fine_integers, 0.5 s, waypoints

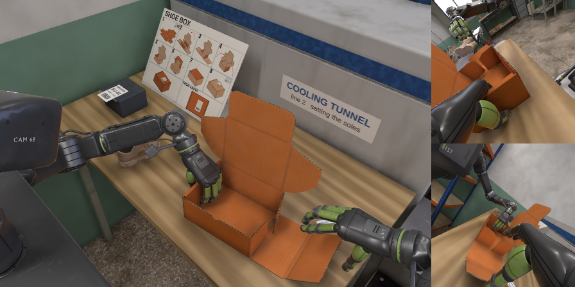R 487 -228 131, -6 46 -89, -10 88 46, 96, tips 15 -12 123, 21 101 126, 4 107 125, -13 107 121, -28 104 102. L 450 111 17, -9 -5 -99, -7 100 -4, 3, tips 18 -37 124, 20 -56 125, 4 -55 124, -12 -54 121, -28 -55 109. Base. Camera 49 -343 770, 53 52 -67, 70 -71 0
48663,-22822,13081,1677,-30105,-7327,9600,1534,-1218,12303,2117,10137,12560,426,10658,12499,-1263,10704,12105,-2807,10434,10223,45046,11120,1667,1104,-30478,711,332,1813,-3728,12394,1969,-5588,12484,415,-5531,12389,-1243,-5436,12086,-2810,-5476,10885,0,0,0

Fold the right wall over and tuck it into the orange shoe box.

50024,-21494,9137,2236,-28957,-10242,9600,1521,-1211,12329,2148,10554,12378,420,10639,12502,-1269,10686,12111,-2801,10429,10239,44990,11128,758,1105,-30329,597,0,1894,-6371,11231,2004,-4303,11971,443,-5124,12231,-1218,-5326,12047,-2769,-5552,10887,8,7,0
